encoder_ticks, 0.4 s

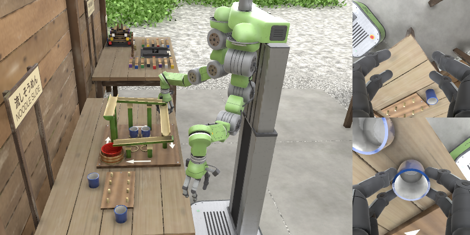R joints 51 -1 49 29 152 93 -38, 355 -538 53, 0 0 -100, -76 65 0, 40, tips 19 -28 147, 18 28 146, -18 30 146, -18 -29 147. L joints 55 -23 61 74 59 -147 -123, 289 496 227, 0 0 -100, 60 80 0, 62, tips 18 39 146, 18 -39 146, -18 -39 146, -18 39 146. Torso joints 815. Base. Camera 476 1486 1086, -9 -88 -47, -100 9 3
2630,2041,2601,2382,3783,3101,1611,40,19,-28,147,18,28,146,-18,30,146,-18,-29,147,2676,1788,2747,2884,2721,378,648,62,18,39,146,18,-39,146,-18,-39,146,-18,39,146,815,0,0,2048

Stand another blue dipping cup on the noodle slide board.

2630,2029,2619,2389,3776,3118,1604,25,19,-20,144,18,17,143,-18,17,143,-18,-15,143,2676,1788,2747,2885,2721,378,648,62,18,38,146,18,-39,146,-18,-38,146,-18,38,146,815,0,0,2048
